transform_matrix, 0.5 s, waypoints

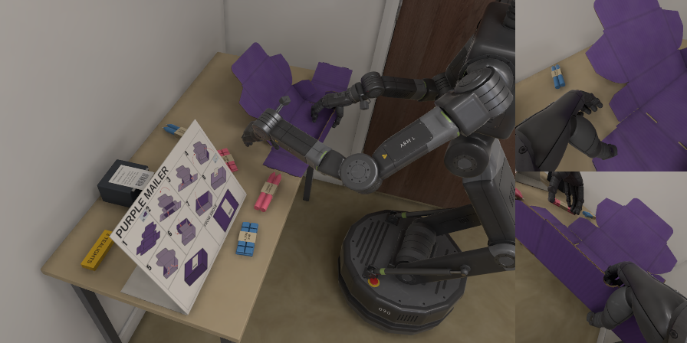R 451 -21 788, 20 11 -97, 93 29 22, 59, tips 15 8 124, 21 83 125, 4 81 123, -13 78 122, -28 80 109. L 566 235 837, -18 -40 -90, -97 21 10, 78, tips 15 0 124, 21 -93 126, 4 -93 125, -13 -94 122, -27 -91 108. Base. Camera 92 1179 1769, 33 -62 -71, -88 -48 1
right matrix: -0.307 0.931 0.197 0.451 0.951 0.291 0.107 -0.021 0.043 0.220 -0.975 0.788; gripper: 0.059; thumb: 0.015 0.008 0.124; index: 0.021 0.083 0.125; middle: 0.004 0.081 0.123; ring: -0.013 0.078 0.122; little: -0.028 0.080 0.109
left matrix: -0.143 -0.973 -0.180 0.566 -0.894 0.205 -0.397 0.235 0.424 0.104 -0.900 0.837; gripper: 0.078; thumb: 0.015 0.000 0.124; index: 0.021 -0.093 0.126; middle: 0.004 -0.093 0.125; ring: -0.013 -0.094 0.122; little: -0.027 -0.091 0.108
base: 0.000 0.000 0.000

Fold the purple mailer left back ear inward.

right matrix: -0.304 0.940 0.153 0.448 0.951 0.291 0.101 -0.023 0.051 0.176 -0.983 0.775; gripper: 0.057; thumb: 0.015 0.010 0.124; middle: 0.004 0.081 0.125; little: -0.027 0.080 0.109
left matrix: -0.165 -0.978 -0.124 0.528 -0.894 0.202 -0.401 0.179 0.417 0.045 -0.908 0.841; thumb: 0.015 -0.001 0.125; ring: -0.012 -0.094 0.122; little: -0.028 -0.094 0.107
